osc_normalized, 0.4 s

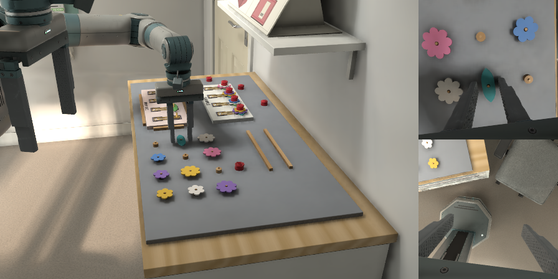R 396 -195 311, 0 0 -100, 0 -100 0, 128. L 496 317 34, 0 0 -100, -94 -34 0, 39. Base. Camera 753 -792 616, -14 88 -46, 99 15 -1

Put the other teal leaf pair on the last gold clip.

[0.000, 0.000, 0.000, 0.000, 0.000, 0.000, -1.00, -0.002, 0.005, 0.037, 0.000, 0.000, 0.000, 0.69, 0.000, 0.000, 0.000]
